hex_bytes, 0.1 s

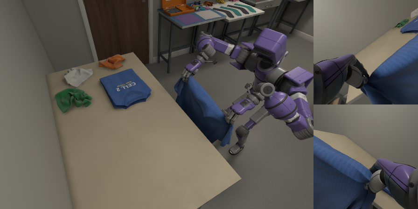R 220 751 930, -21 97 -14, -80 -26 -54, 1, tips 10 46 121, 18 60 126, 4 64 127, -12 59 120. L 401 745 600, -22 97 -12, 85 26 46, 0, tips 11 -49 120, 19 -58 125, 3 -57 126, -12 -51 122. Base. Camera 1697, 1 73 69, 100 -2 0

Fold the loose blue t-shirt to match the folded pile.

800800800800800800FFF800800800800800800800800800800800800800800800800800800FFF800800800800800800800800800800800800800800800
